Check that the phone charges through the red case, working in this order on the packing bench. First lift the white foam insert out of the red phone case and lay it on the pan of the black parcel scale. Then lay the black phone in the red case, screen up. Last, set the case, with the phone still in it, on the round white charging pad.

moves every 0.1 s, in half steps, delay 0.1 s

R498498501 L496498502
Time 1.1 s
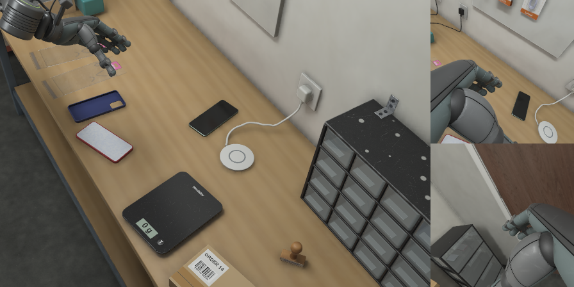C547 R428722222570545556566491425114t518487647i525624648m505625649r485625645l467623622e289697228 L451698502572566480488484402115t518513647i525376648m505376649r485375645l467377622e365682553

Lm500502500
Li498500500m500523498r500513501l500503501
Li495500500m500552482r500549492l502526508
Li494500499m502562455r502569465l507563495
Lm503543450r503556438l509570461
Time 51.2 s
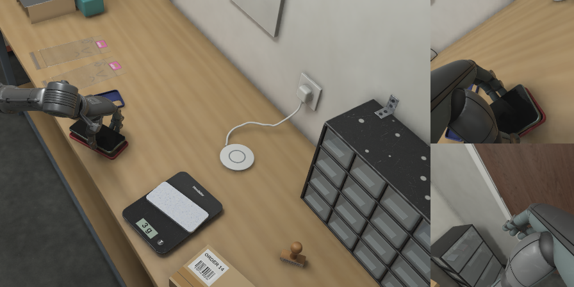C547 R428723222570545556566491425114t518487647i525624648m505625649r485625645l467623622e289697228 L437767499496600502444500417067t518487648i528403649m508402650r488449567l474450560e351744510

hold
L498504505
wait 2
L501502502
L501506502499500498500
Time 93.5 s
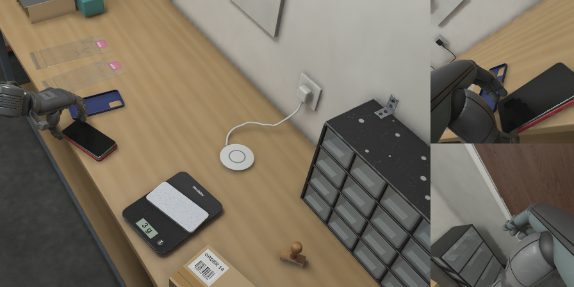C547 R428722222570545556566491425114t518487647i525624648m505625649r485625645l467623622e289697228 L411768508511598514440518422065t518485648i528403649m507402649r488452579l474453571e313740516

hold
L499504503
L500510504i500501500
L500514506
L500516506t500499500m500501500
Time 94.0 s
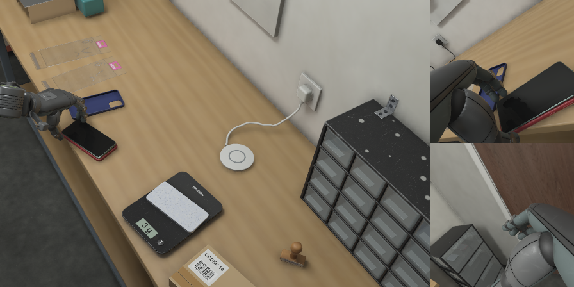C547 R428722222570545556566491425114t518487647i525624648m505625649r485625645l467623622e289697228 L411769508511598514440517422065t518485648i528403649m507403649r488452579l474453571e313740515

L500514504t500498500
L502512504498500501500t500494500i500503500m500503500r500500499l501500499
L500510504t500498500i500502500m500502500r501500500l501500500
L500510504496500502500t500497500i500505500m500505500r501500500
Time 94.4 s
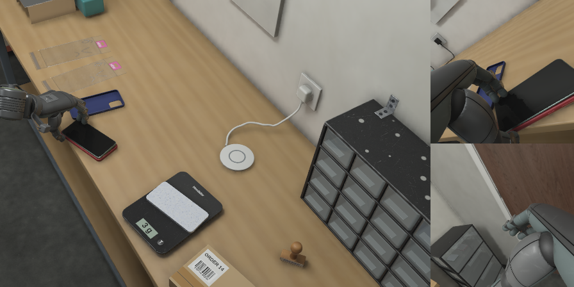C547 R428722222570545556566491425114t518487647i525624648m505625649r485625645l467623622e289697228 L412771509511598514440517422061t518483648i528404649m507404649r488452578l474453571e312740514

Lt500497500i500502500m500502500r499500500
L499510503497500503500t500494500i500503500m500503500r499500498l500500498
Lr500500497l500500497
Lt500493499i500504500m500504499r500500496l500500497
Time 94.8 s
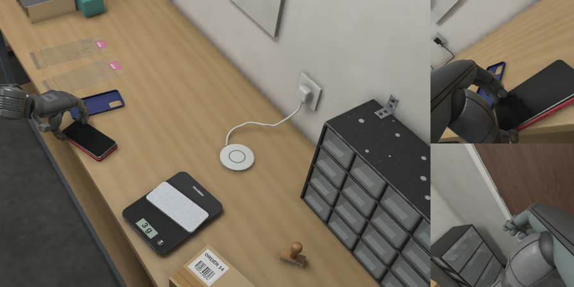C547 R427723222570544556566491425114t518487647i525624648m505625649r485625645l467623622e290697228 L412771509511598513440517422058t518481648i528405649m507406649r488452578l475453571e312740515

Lr500499497l500499497
Li500505500r500499498
L497512503496500502500m500501500r500499498
L495514504494502496500
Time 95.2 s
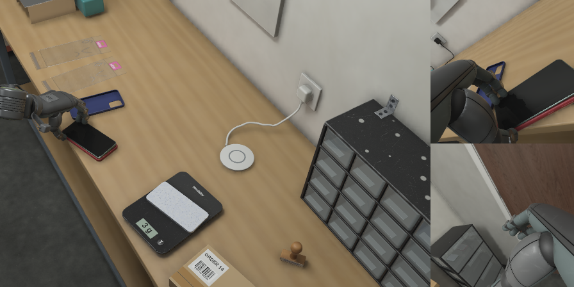C547 R427723222570544556566491425114t518487647i525624648m505625649r485625645l467623622e290697228 L412771509511598514440517422055t518480648i528404649m507410648r488452574l474452567e312740515

L495518504492502492500t501494500l501500499
L494520507492502490500i500506500
L494524507491502493500
L496526506
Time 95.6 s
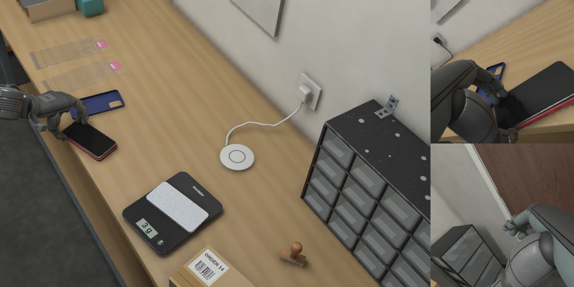C547 R427723222570544556566491425114t518487647i525624648m505625649r485625645l467623622e290697228 L412772509516598512441519422054t518479648i528405649m507409648r488451572l475452566e309739516

L497528508r500500501l500500501
L499528507
hold
hold
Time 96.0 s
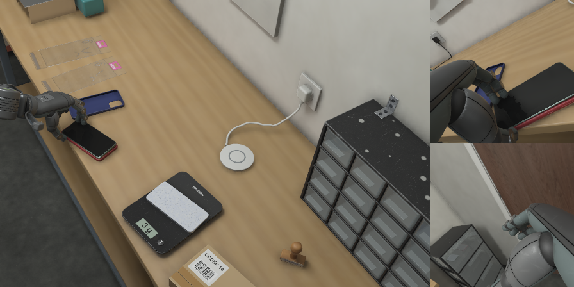C547 R427723222570544556566491425114t518487647i525624648m505625649r485625645l467623622e290697228 L411772509519598510440520422054t518479648i528406649m507409647r488451573l474452566e307737517

hold
L499528507493500505500
hold
hold
hold
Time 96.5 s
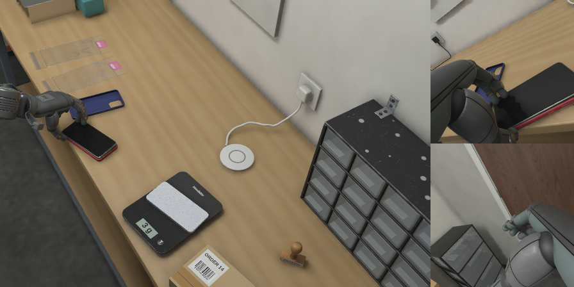C547 R427723222570544556566491425114t518487647i525624648m505625649r485625645l467623622e290697228 L411772509519598510440520422054t518479648i528406649m507409647r488451573l474452566e307737517

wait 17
L499532507
L499534507492498508500
L499538507490498508500
L499542507489498509500
L498544510489500509500l501501500
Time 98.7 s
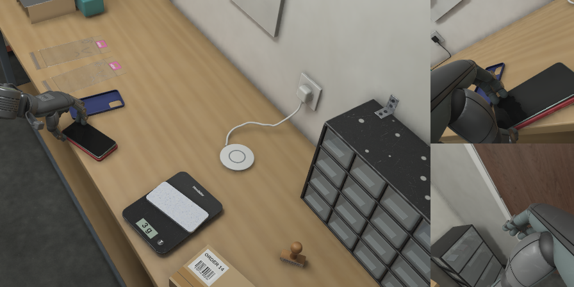C547 R427723222570544556566491425114t518487647i525624648m505625649r485625645l467623622e290697228 L411772509519598509440519422054t518479648i528406649m507409647r488451573l474452566e307737518

L498548510489500511500
Lr500500501
L497548508489498511500
hold
hold
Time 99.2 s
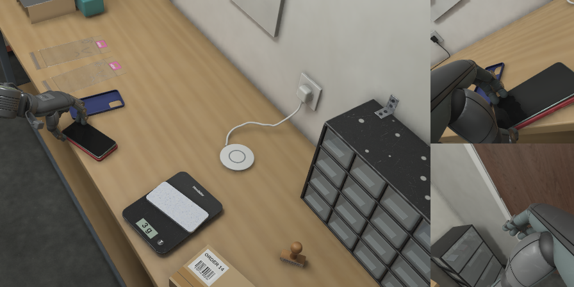C547 R427723222570544556566491425114t518487647i525624648m505625649r485625645l467623622e290697228 L411772509519598509440518422054t519479648i528405649m507409646r488451574l475453567e307736519

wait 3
L499538507491498510500
L498526505492498508500t499505500i500500501m500496503r500501504l500501504
L498514505494498507500t499507500i500499501m500494504
L498502505495498504500i500500501l500500502
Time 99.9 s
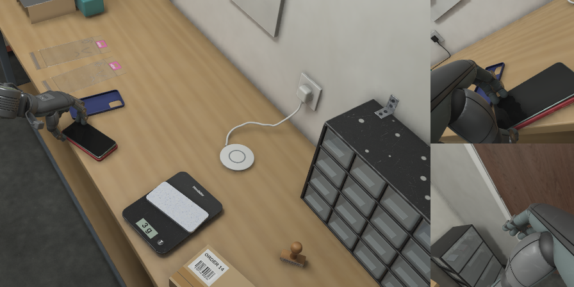C547 R427723222570544556566491425114t518487647i525624648m505625649r485625645l467623622e289697228 L411772509519598509440519422056t518481648i528406649m508409647r489452577l475454569e307736518

L502494504498498505500t500505500i500496500m500490504r500500501l500500501
L504490505498500505500t500506500i500493500m500486503
L509492505500500506500t500507500i500491499m500484501
L510496509500500506500m500492500
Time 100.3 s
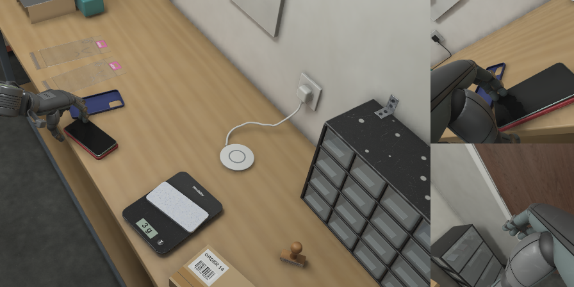C547 R428722223570545556566491425114t518487647i525624648m505625649r485625645l467623622e290697228 L412771509516598509440517422074t518489648i528400650m508396651r489452578l474454571e308736519

L509502507502500506500i500498500m500501499
L506508504502498506500m500505499
L503510503
L501510502
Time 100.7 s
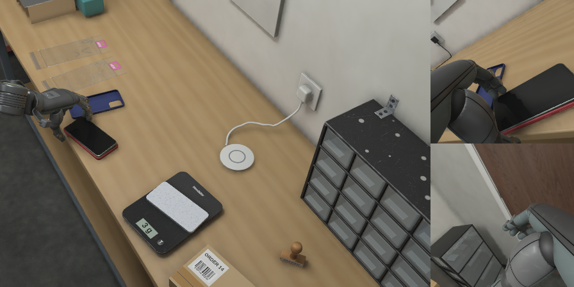C547 R428722222570545556566491425114t518487647i525624648m505625649r485625645l467623622e289697228 L413771510513599511440516422080t518493648i528396649m508395649r489452578l474454571e312737520

L499508503500500500500
hold
hold
Lt500498500i500501500m500502500
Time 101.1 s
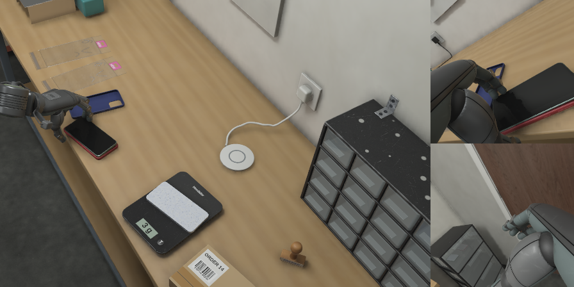C547 R427722222570545556566491425114t518487647i525624648m505625649r485625645l467623622e289697228 L414771510513598511440517422080t518493648i528396649m508395649r489452578l474454571e313738518

Lt500497500m500501500
L496506502t501492500i500503500m500504500r500500498l501499499
Lt501487500i499506500m500507500r500500496l501499497
Lt501488500i499507500m500508500
Lt499506500i500499500m500502501r500500502l500500502
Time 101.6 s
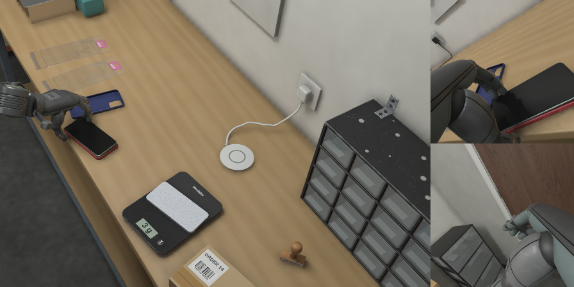C547 R428722222570545556566491425114t518487647i525624648m505625649r485625645l467623622e289697228 L414772510513598512440517422069t518485648i528400649m508396648r489452576l475453569e312738518

Lt499504500i501500500m500502501
Lm500505501
Lt500501500i500500499
Lt500501500i500499500m500505500
Lt500496500i500502500m500502500l500500499
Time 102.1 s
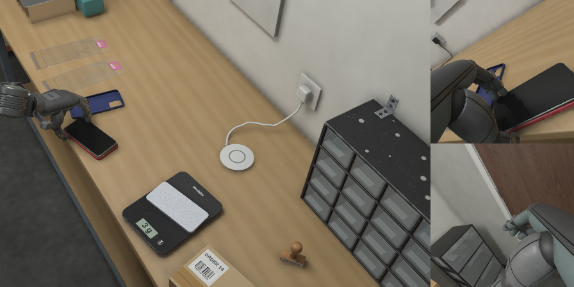C547 R428723222570545556566491425114t518487647i525624648m505625649r485625645l467623622e289697228 L414771510513598512440518422069t518486648i528401649m508399649r489452578l475453571e312738518

Lt501490499i499505500m500504499r500499498l500500497
Lt501485498i499508499m500507499r500500496l501500497
Lt500490499i499506500l501499497
L497504503t500506500i500502500m500503501r500500502l500500502
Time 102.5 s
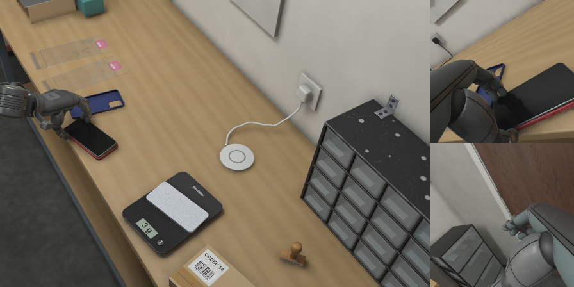C547 R428723222570545556566491425114t518487647i525624648m505625649r485625645l467623622e289697228 L414772510513598512440518422060t518480647i528402649m508403648r489452575l475453568e312738518

L497500503t500507501r500500502l500500502
L497494503t500508500m500500501r500500503l500500502
L499494503t500507500i500498500m499495501l500500501
L499494503t500507500i500493500m499490501
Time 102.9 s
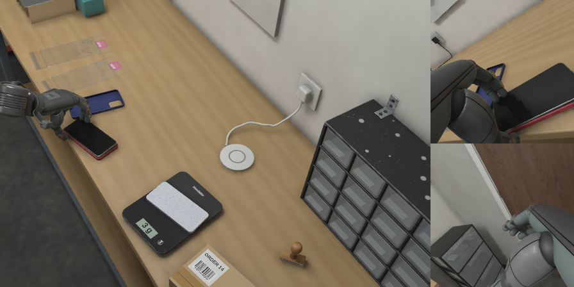C547 R428723222570545556566491425114t518487647i525624648m505625649r485625645l467623622e289697228 L413771510513599511440517422066t518487648i528403649m508404649r489452578l475453570e312737519

Lt500506500i500491500m500491500
Lt500504500
hold
hold
hold
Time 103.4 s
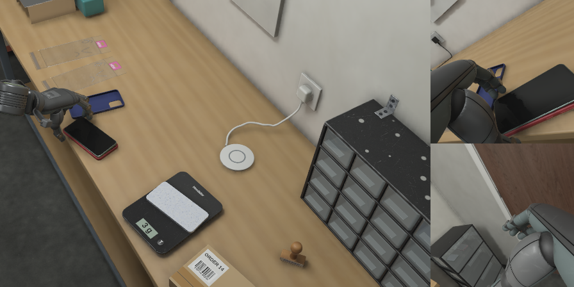C547 R428722222570545556566491425114t518487647i525624648m505625649r485625645l467623622e289697228 L414770510513599511440516421083t518494648i528394649m508394649r489452578l475453571e313737520

L505502507500506500500
L511502511498510501500
L512504512497512503500
L508506510495512504500
L502508506
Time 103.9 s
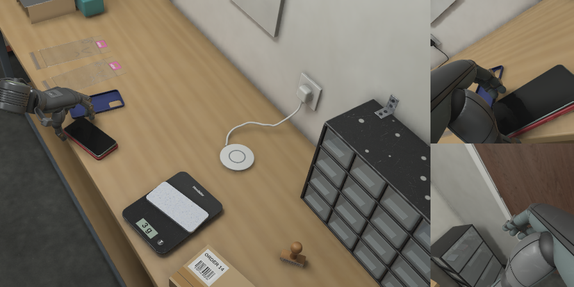C547 R428722222570545556566491425114t518487647i525624648m505625649r485625645l467623622e289697228 L415771511513599510437516424083t518494648i528394649m508394649r489452578l475453571e314734523

L500506504
L499504503498502501500
hold
hold
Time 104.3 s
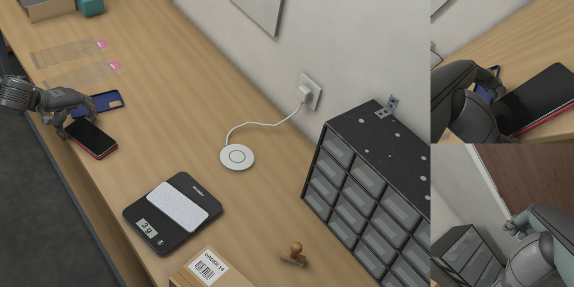C547 R428722222570545556566491425114t518487647i525624648m505625649r485625645l467623622e289697228 L415772512511599508434513426083t518494648i528394649m508394649r489452578l475453571e314732526

hold
Lt500498500i500503500m500502500
Lt500494500i500506500m500505500
Lm500505500
Lt500495500i500506500m500505500
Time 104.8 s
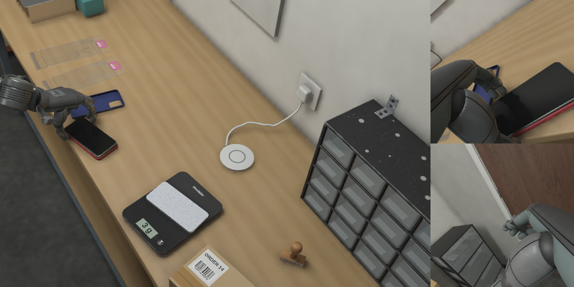C547 R428722222570545556566491425114t518487647i525624648m505625649r485625645l467623622e289697228 L416772512511599507434513426078t518492648i528397649m507396649r489452578l475453571e314732526

Lt500501500i500501500m500505500
Lt500501500m500505500
Lt500495500i500502500m500501500
Lt501488500i500505500m500502499r499500497l500500498
Lt501482499i499508500m500505499l501500497
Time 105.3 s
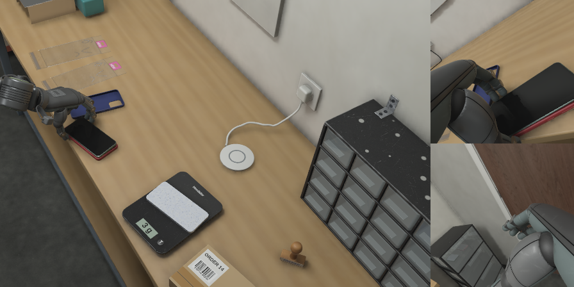C547 R428722222570545556566491425114t518487647i525624648m505625649r485625645l467623622e289697228 L416772512511599507434513426072t518490648i528401649m507400649r489452578l475453570e314732526

Lt501483499i499508500m500507499r500500496
Lt501483499i499510500m500509499r500500497l501499497
Lr500500497l501499497
Lr500500497l500499497
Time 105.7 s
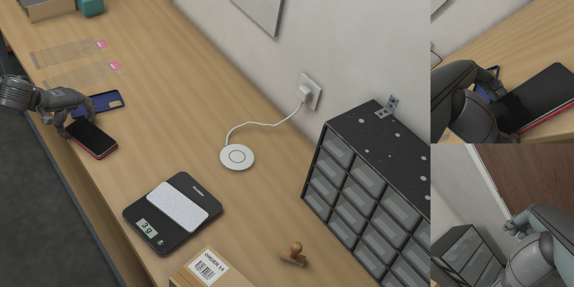C547 R428723222570545556566491425114t518487647i525624648m505625649r485625645l467623622e289697228 L416772512511599508434513426069t518488648i528401649m508401649r488452574l475452566e314732526

Lt500488499i500507499m500506499r500499497l500500497
Lt500493500i500504500m500503500l500499498
Lr500498499l500500499
Lr500499501l500500501
Lm500504499l500501502
Lr500500502
hold
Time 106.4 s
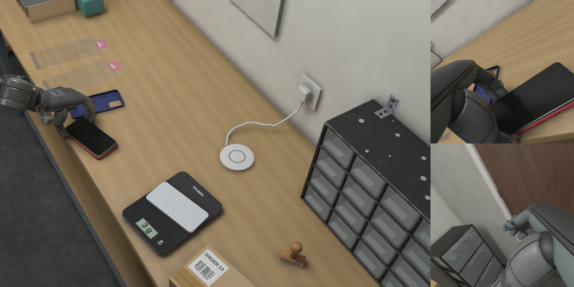C547 R428723222570545556566491425114t518487647i525624648m505625649r485625645l467623622e289697228 L416772512511599508434513426070t518489648i528401649m508401649r488451571l474452565e314732526

Ll501500501
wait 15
Lt501493500
hold
hold
hold
hold
Lm500503500
hold
hold
hold
hold
hold
hold
hold
hold
hold
hold
hold
hold
hold
L499504503
L499506503498500501500
L499510503
L499514503497500503500
L499518503
L499522503495500504500
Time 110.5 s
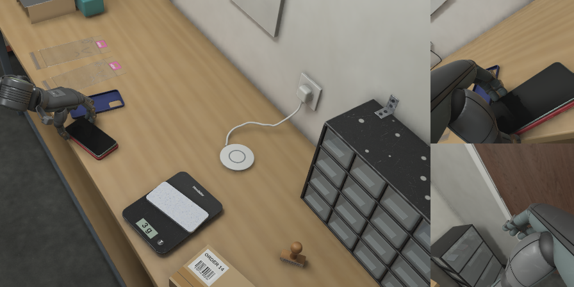C547 R427723222570545556566491425114t518487647i525624648m505625649r485625645l467623622e289697228 L416772512511599507434513426071t518489648i528400649m508400649r489451573l475452566e314732526

L497526503t500492500i500506500m500504500
L497528503495500504500t501491500m500506500
Lt501490500i500507500r499500499l500500499
Lt501489500i499508500m500507500r499500498
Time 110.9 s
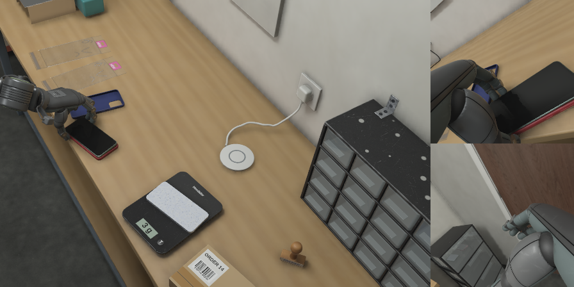C547 R427723222570544556566491425114t518487647i525624648m505625649r485625645l467623622e290697228 L416773512511599506433512426072t518488648i528399649m508399649r489451573l475452566e314732526

Lt501487499l500499498
Li499509500m500508500r500499498
Lt501486499i500510500m500509500r500499498l500499498
hold
L497520503
L497514503t501485499l501501501
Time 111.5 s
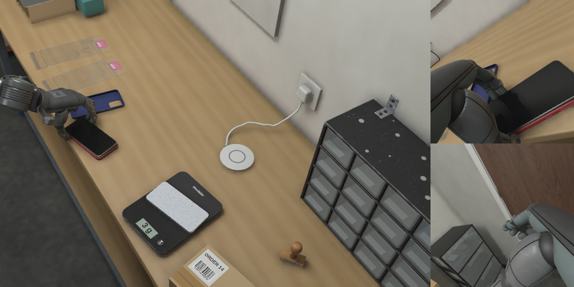C547 R427723222570544556566491425114t518487647i525624648m505625649r485625645l467623622e290697228 L416773512511599506433512426072t517488648i528399649m508399648r488450569l474451563e314732526

L497508503499500503500t501484499i499511499m500509499r500500501
L496502502498500501500t501483499m500510499
L496500502t500491500i500505500m500505500
L496500502t500499500i500499500m500500501r500500499l500499499
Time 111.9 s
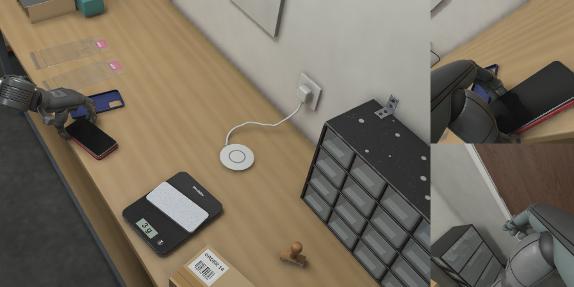C547 R428723222570545556566491425114t518487647i525624648m505625649r485625645l467623622e290697228 L416773512511599506433512426071t518489648i528400649m508400648r488450570l474452564e314732526

L496500502500500500500t500501500m500499500
Li500499500m500499500
Lm500499500
Lt500501500i500499500m500499500
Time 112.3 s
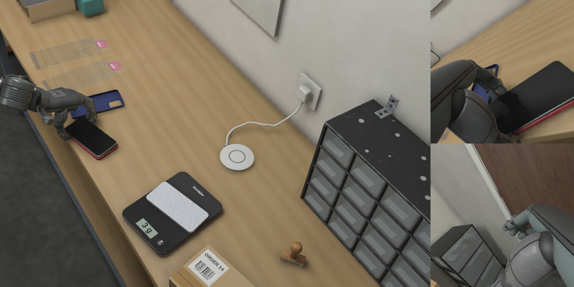C547 R428722222570545556566491425114t518487647i525624648m505625649r485625645l467623622e289697228 L416773512511599506433512426075t518490648i529398649m508397649r488450569l474451563e314732526

Lt500503500i500497500m500497500
Lt500502500
Lt500502500i500499500m500499500r500501502l500501502
Ll501502503
L498496501r500500502l500501503
L498488501503500497500r500500502
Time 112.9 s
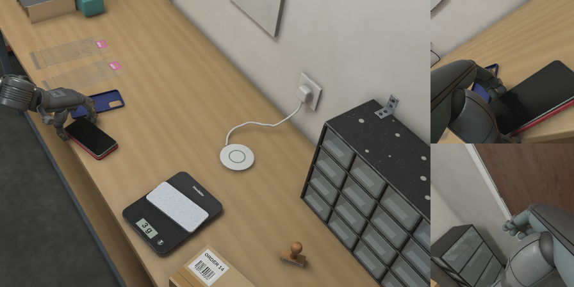C547 R428722222570545556566491425114t518487647i525624648m505625649r485625645l467623622e289697228 L415773512510599506433512426080t518493648i529395649m508395649r488451571l474453565e314732526

L496484500505500491500t500496500i500504500m500504500r500501507l501501506
L487484499504502490500t500495500i500505500m500505500l501501505
L480488500501502487500t500495500i500506500m500505500
L480492504497502488500t500496500i500504500m500504500
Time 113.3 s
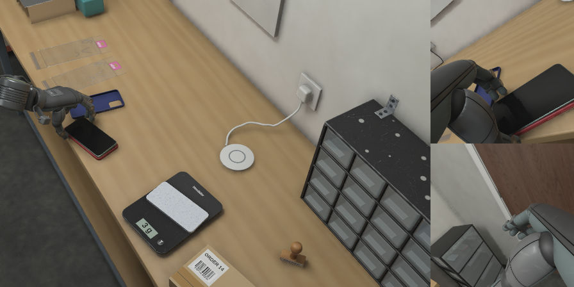C547 R428723222570545556566491425114t518487647i525624648m505625649r485625645l467623622e289697228 L415771512515599508434516427072t518489648i529399649m508399649r488452578l474454571e312732526

L484496504496502491500t500494500i499504500l500500499
L492500506t500499500i500501500m500501500l501500500
L498502505498500496500t500499500i500502500m500501500
Lt500501500i500499500
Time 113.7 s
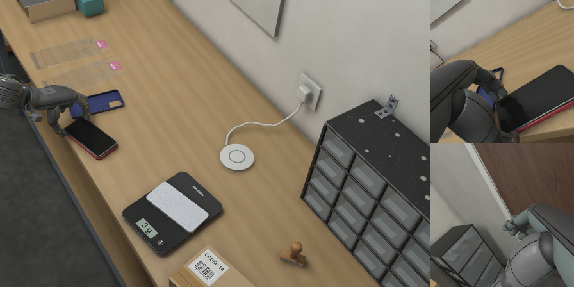C547 R427722222570545556566491425114t518487647i525624648m505625649r485625645l467623622e289697228 L413770512520598507434518427065t518485648i528403649m508402649r488452578l475454571e307729527

hold
L496500502i500499500
hold
hold
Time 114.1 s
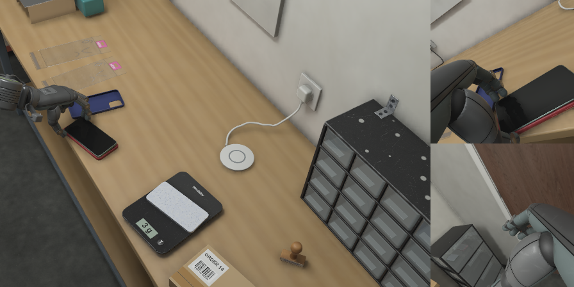C547 R428722222570545556566491425114t518487647i525624648m505625649r485625645l467623622e289697228 L413770512520598507434519427065t518486648i528403649m508403649r488452578l475454571e306729527

L498504501t500499500i500501500m500501500
L497508499t500495500i500502500m500502500
L498512501498500501500t500499500m500501500
L498512501t500497500i500504500m500504500
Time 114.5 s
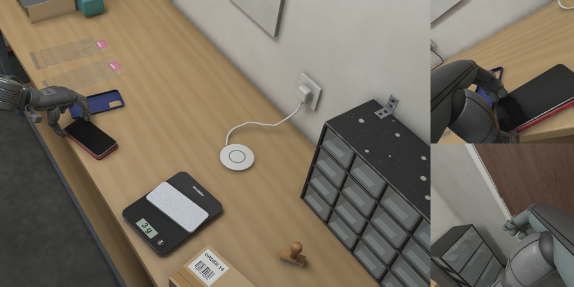C547 R428722222570545556566491425114t518487647i525624648m505625649r485625645l467623622e289697228 L413771512520598507434519427062t518483648i528404649m508404649r488452578l475454571e306729526

L497516503t500501500i500505500
L497522503497500503500m500504501
L497530503495500504500
L497536503492500506500
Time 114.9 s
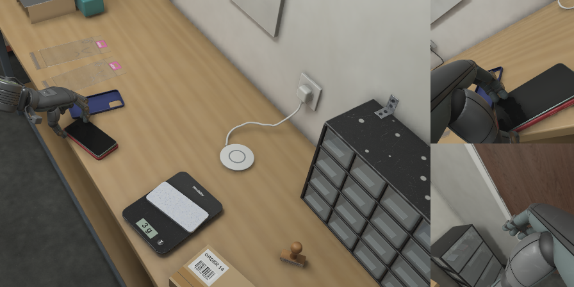C547 R427723222570544556566491425114t518487647i525624648m505625649r485625645l467623622e290697228 L413771512521598507434519427060t518484648i528409649m508404648r488452578l475454571e305730525

L495540504490500508500
L495546504489500509500t500499500m500499502
L495548504488500512500t500492499i500504500m499503501r500500499l500500499
L495552504486498513500t501482498i499509500m499508501r500500497l500500497
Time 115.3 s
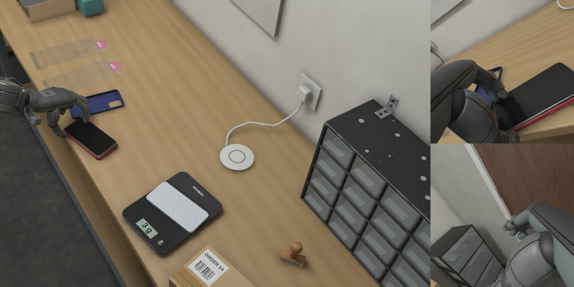C547 R427723222570544556566491425114t518487647i525624648m505625649r485625645l467623622e290697228 L413772512521597507434520428061t518484648i528408649m508403647r488452578l475454571e305730525

L496554506t502474495i499514498m499513499r500500496
L496556506t502474495i499515498r500500496l501499497
Lt502476496m499514500r500500497l501499497
Lt501481497i499514499m499510501r500500497l501499497
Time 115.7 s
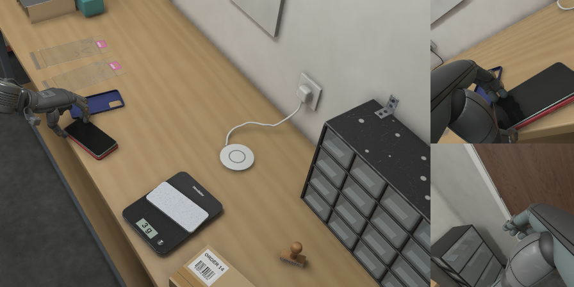C547 R427723222570544556566491425114t518487647i525624648m505625649r485625645l467623622e290697228 L412772511522597507434520428057t518479648i528406648m508404646r488452574l475453567e305730525

L497554508t501483497i499514499r500499497l500499497
Lt501484498i499513500m500508502r500499497l500500497
Lt501485498m500507502r500499497l500499497
Lr499499497
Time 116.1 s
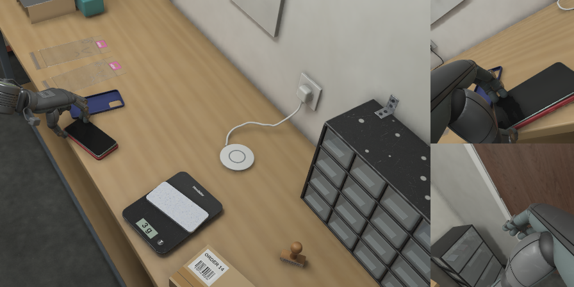C547 R427723222570544556566491425114t518487647i525624648m505625649r485625645l467623622e289697228 L412772511522597507434520428056t518479648i528406648m508405646r489451570l475452563e304730524

Lt501486498i499512500
Lt501487498i499512499r500499498l500499499
L505506507500500500500r500498499
Lr500498499
R505498507 L506506504
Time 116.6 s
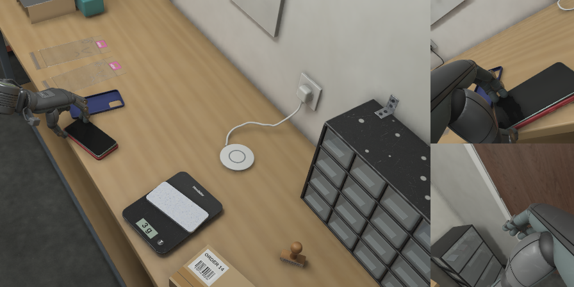C547 R427723222570544556566491425114t518487647i525624648m505625649r485625645l467623622e289697228 L412772512523597508434522428055t518479648i529408649m508405647r488450567l474450561e304731524

L503506501493500505500t500486498i500506500m499510500
Lt500486498i500505500
L497506499t499507501i501488502m500501502r500503508l501503507
R499498503 L498504501t499514500i500481501m500495502
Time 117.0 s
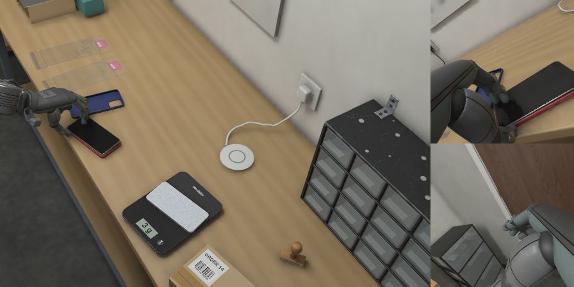C547 R428723222570545556566491425114t518487647i525624648m505625649r485625645l467623622e290697228 L413772512523597509434522428042t519474648i528419648m507408648r488449567l474450561e304732523

L499502503t499520500i500479500m500490502
L498498501m500485502r500500502l500500502
L499494498m500485501r500500502l500500502
L504492494498502501500m500489499r500500502l500500502
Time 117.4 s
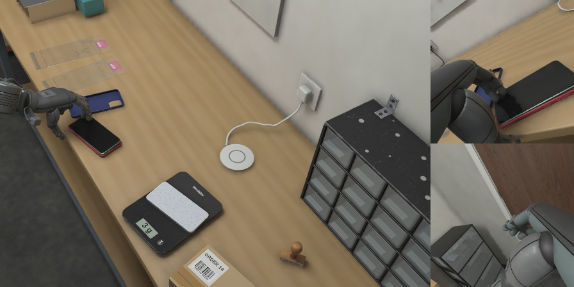C547 R428723222570545556566491425114t518487647i525624648m505625649r485625645l467623622e290697228 L413772512522597508434521428076t517491648i528397649m508399650r488452575l475453568e304731524

R496498502 L510490492499504503500m500499499r500500503l500500502
L520492485500506504500m500504499
L530494479500506506500m500505500
L539498475499508509500m500503500l501500501
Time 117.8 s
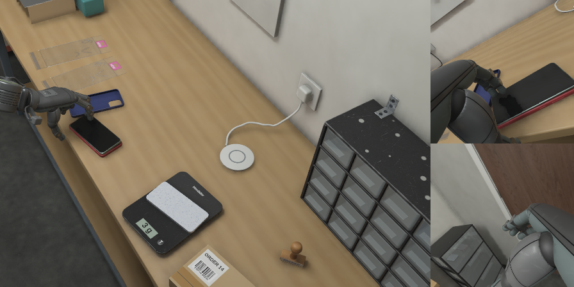C547 R428723222570545556566491425114t518487647i525624648m505625649r485625645l467623622e289697228 L414770510521598507433520429082t517494648i528396649m508392649r488452578l474453570e307731525

L544500475499508509500
L546500476499510509500
L543500478500510506500
L537500484500508506500
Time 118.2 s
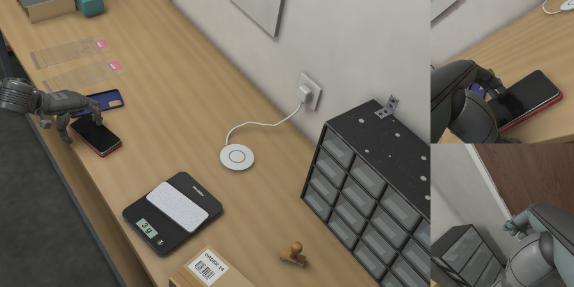C547 R428723222570545556566491425114t518487647i525624648m505625649r485625645l467623622e289697228 L421770506516598506428516432081t517494648i528396649m508395649r488452579l475453571e316736522

L528502490
L520502496500504504500
L513502501
hold
